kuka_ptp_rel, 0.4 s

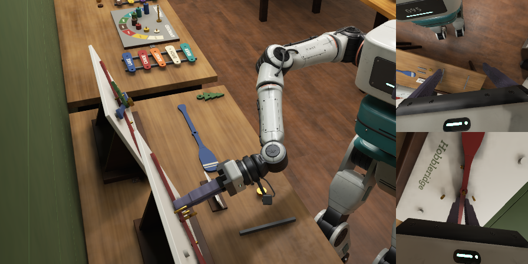R joints 98 12 -120 63 -145 66 -12, 787 -203 186, 85 -40 -34, 47 27 84, 15. L joints 156 25 -114 85 147 -105 54, 350 130 434, 0 0 -100, 0 100 0, 128. Torso joints 315. Base. Camera 1249 396 997, -52 -59 -61, -74 68 -3

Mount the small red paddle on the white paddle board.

R: PTP_REL {A1 -0.41, A2 -0.63, A3 -0.18, A4 -1.54, A5 0.22, A6 -0.45, A7 -1.02}
R: GRIP(27.0)
